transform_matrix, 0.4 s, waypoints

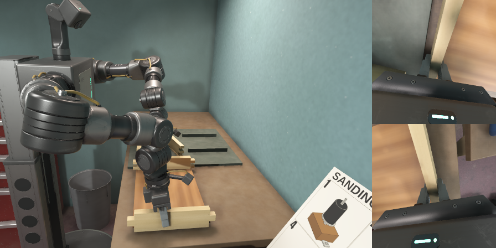R 428 -468 36, 17 -2 -99, 0 -100 2, 18. L 422 -130 37, 0 2 -100, 0 -100 -2, 18. Base. Camera 368 -1061 538, 17 93 -32, 99 -16 5
right matrix: 0.985 -0.003 0.170 0.428 0.000 -1.000 -0.015 -0.468 0.170 0.015 -0.985 0.036; gripper: 0.018
left matrix: 1.000 0.001 0.004 0.422 0.000 -1.000 0.019 -0.130 0.004 -0.019 -1.000 0.037; gripper: 0.018
base: 0.000 0.000 0.000

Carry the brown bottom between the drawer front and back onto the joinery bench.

right matrix: 0.985 -0.005 0.172 0.428 -0.006 -1.000 0.003 -0.464 0.172 -0.004 -0.985 0.038; gripper: 0.000
left matrix: 1.000 -0.001 0.014 0.421 -0.001 -1.000 -0.001 -0.135 0.014 0.001 -1.000 0.039; gripper: 0.000
